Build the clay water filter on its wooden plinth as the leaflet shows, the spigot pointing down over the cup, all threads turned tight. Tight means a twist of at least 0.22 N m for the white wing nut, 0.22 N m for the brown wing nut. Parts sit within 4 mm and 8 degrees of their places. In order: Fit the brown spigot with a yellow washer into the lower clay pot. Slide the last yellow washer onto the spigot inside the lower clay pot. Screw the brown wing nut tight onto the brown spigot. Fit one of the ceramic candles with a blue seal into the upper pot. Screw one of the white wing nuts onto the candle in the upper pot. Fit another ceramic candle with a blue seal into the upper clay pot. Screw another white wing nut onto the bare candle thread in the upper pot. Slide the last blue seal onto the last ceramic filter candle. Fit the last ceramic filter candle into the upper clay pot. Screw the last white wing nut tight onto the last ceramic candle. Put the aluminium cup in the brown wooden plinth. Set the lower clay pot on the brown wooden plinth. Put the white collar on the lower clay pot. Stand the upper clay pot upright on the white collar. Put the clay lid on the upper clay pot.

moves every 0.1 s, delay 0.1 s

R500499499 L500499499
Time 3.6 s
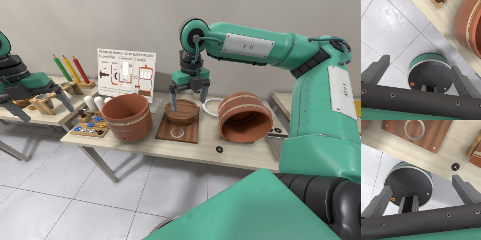C543 R509567343501600500591499543110e600527343 L391567328500600499591500542110e356524243 E475543

E510502
E535507
E565514
E586518
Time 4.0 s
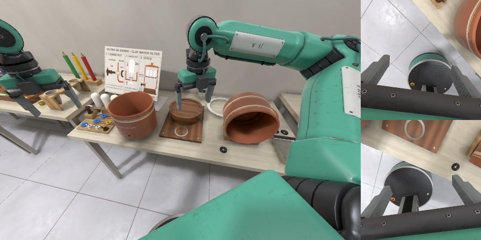C544 R517567342501600499593499536110e608527336 L398567336500600499594500535110e357524254 E479543

E587519
E566514
hold
hold
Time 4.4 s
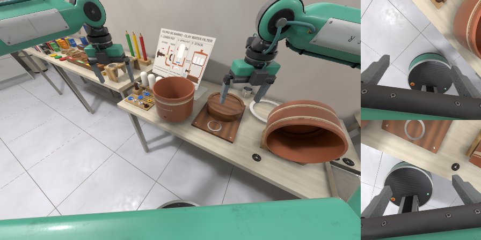C548 R554566331501600499600499503110e637525295 L439565364500600499600500502110e373523301 E498548

hold
hold
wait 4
R497500498500501501500
R493501497499502503500
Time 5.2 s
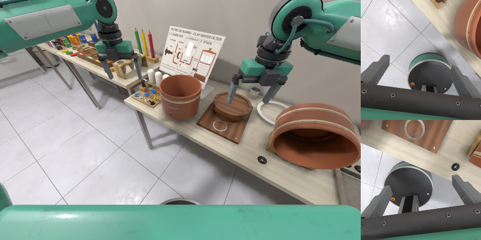C548 R557565329501600499600499500110e640525291 L444565367500600499600500499110e375522305 E500548

R488502496498502506500
R483503496497503508500e498501503
R478503494495505510500e498500503
R474502493494507512500e498502504
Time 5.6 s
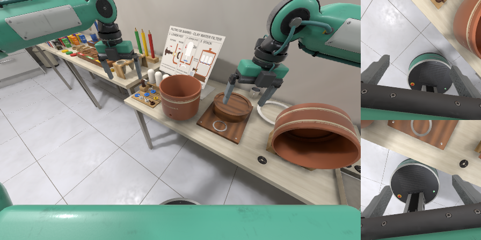C548 R552567328493600496600507496110e639526291 L444565367500600499600500499110e375522305 E500548

R469501492493509514500e498504505
R465499491491510516500e497504506
R462497491489512518500e497504506
R460494491487514519500e498505506
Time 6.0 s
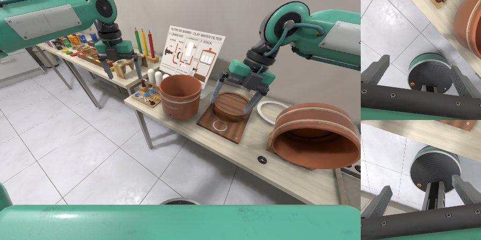C548 R539567325472595488595526482110e638526293 L444565367500600499600500499110e375522305 E500548

R458490492484516520500e497504506
R456485494482518521500e497506507
R456481498480520522500e497507507
R457478502477522522500e496508508
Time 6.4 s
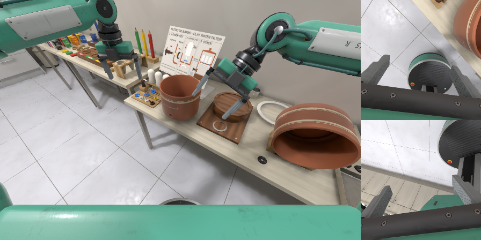C548 R523565322446582479580542457110e637528296 L444565366500600499600500499110e375522305 E500548

R459475508473525522500e496508508
R462472515471526522500e496509508
R466472522468528521500e495509509
R472475530466529520500e495510509
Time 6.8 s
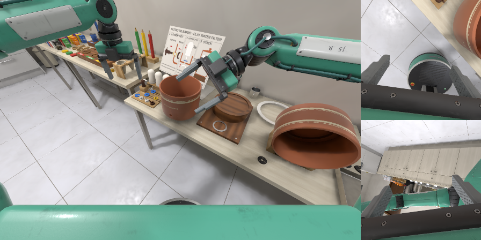C548 R503554326414548480540536416110e635530299 L444565366500600499600500499110e375522305 E500548

R479478538464530520500e495510509
R486482545461531520500e495511509
R493485552457532520500e495510509
R501487557452533522500
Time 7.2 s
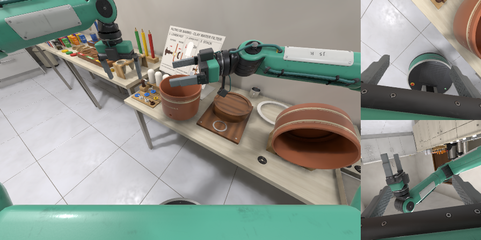C548 R493544342401516505493489401110e633533302 L444565366500600499600500499110e376522305 E500548

R509488560447534525500
R517492560443534527500
R523499555442533529500
R527507548442533531500e494505507
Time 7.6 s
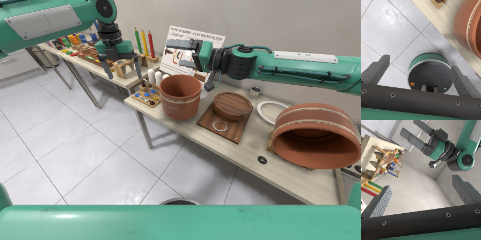C548 R495540364409503541470427439110e630536305 L444565366500600499600500499110e376522305 E500548

R529518540444533530500e492504508
R530525530447533529500e493502507
R530532519450534527500e494504507
R530536508452534525500e493504507
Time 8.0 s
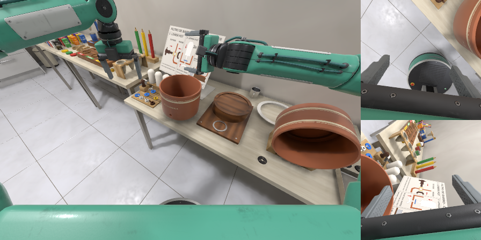C548 R506545384434518573502403526110e628537308 L444565366500600499600500499110e376522305 E500548

R527538498455533522500e494503506
R525538489458533519500
R522536481460533515500
R520532474463532512500
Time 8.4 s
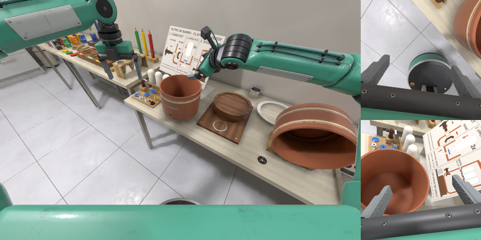C548 R520563385462557573561456566110e626539310 L444565366500600499600500499110e375522305 E500548

R518527469466531509500
R517523466469528506500
R515518465472526503500
R513512466475523500500e493503506
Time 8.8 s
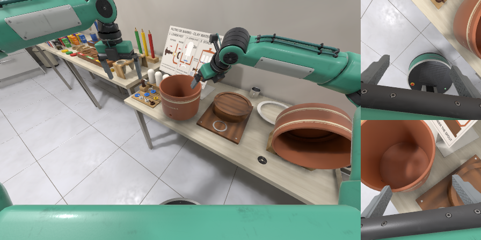C548 R528576373480586548591497542110e624540312 L444565366500600499600500499110e376522305 E500548

R512507468477520499500e493505506
R511505469480518498500e496504504
R510502472483515497500e495503504
R508501476486513496500e495502504
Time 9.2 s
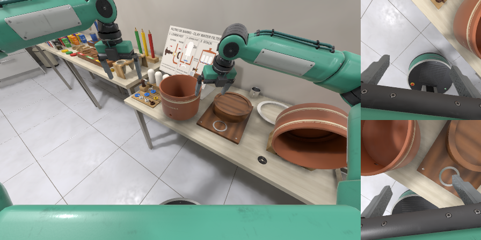C548 R533580361491597523599506514110e623541313 L444565366500600499600500499110e376522305 E500548

R507500480489510496500e497503503
R506498484491508497500
R504498488493506498500
R503498493496503498500
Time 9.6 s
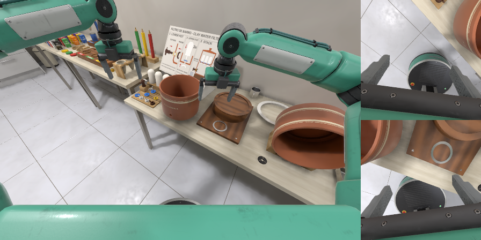C548 R536581350499600503600501494110e622541314 L444565366500600499600500499110e376522305 E500548

R501499496498501499500
hold
hold
hold
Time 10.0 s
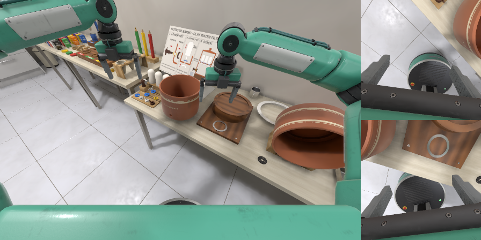C548 R537580349500600499600499491110e621541314 L444565366500600499600500499110e376522305 E500548

hold
hold
R500498498
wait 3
R501499499
R501497499 L501496499
R500492499e500495501 L501491499e501493502
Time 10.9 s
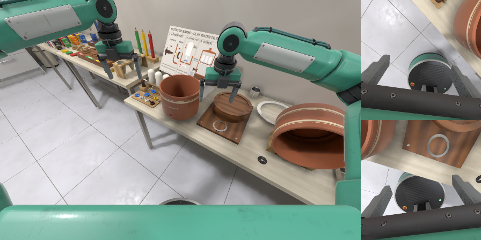C548 R537580348500600499600499491110e621541314 L444565366500600499600500499110e376522305 E500548

R500486499e499488501 L500486499e501487502
R500482499e500483501 L500482498e501482501
R500479499e499481500 L500479498e501481501
R500473499e499478501 L500473499e502479502
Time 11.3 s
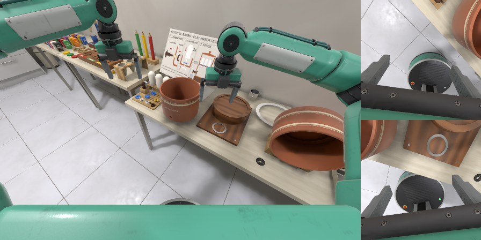C548 R537580348500600499600499491110e621541314 L444565366500600499600500499110e376522305 E500548

R500473499e499478501 L500473499e502478502
R500475499e499478501 L500475499e502477502
R500476499e499478500 L500476499e502478502
R500478499e500479500 L500478499e502479502
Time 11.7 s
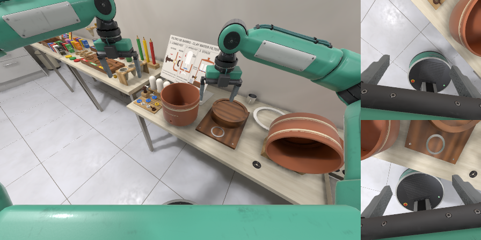C548 R537579349500600499600499491110e621541314 L444563366500600499600500499110e376522305 E500548

R500479499e500480501 L500479499e502480502
R500478499e500480501 L500478499e502480502
R500479499e500481501 L501478499e501480502
R500479498e500480501 L501479498e501479502
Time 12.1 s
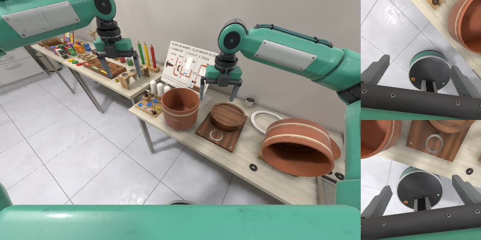C548 R537578348500600499600500491110e621540314 L444563366500600499600500499110e376522305 E500548

R501478499e500479500 L500478498e501479502
R501477499e500478500 L500477499e501479501
R500477499e499480501 L500477499e502479502
R500477499e499480501 L500477499e502479502
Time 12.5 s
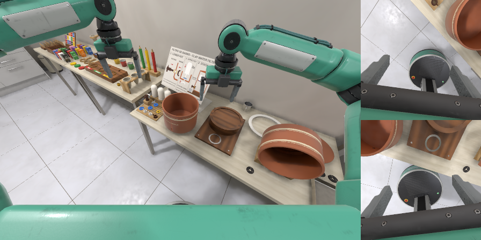C548 R537579348500600499600500491110e621540314 L444563366500600499600500499110e376522305 E500548

R500478499e499480501 L500478499e502480502
R500480498e499481501 L500480499e502481502
R500479498e499481501 L501479498e502481502
R500479499e499481501 L501479498e502481502
